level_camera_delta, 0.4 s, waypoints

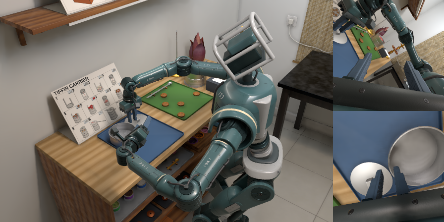R -204 954 1305, 0 100 0, -72 1 -70, 22. L -122 804 1066, 28 0 96, 67 -71 -20, 68. Base. Camera 1050, -1 57 82, 100 3 0

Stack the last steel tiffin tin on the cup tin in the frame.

R505500491500516500500 B500500500
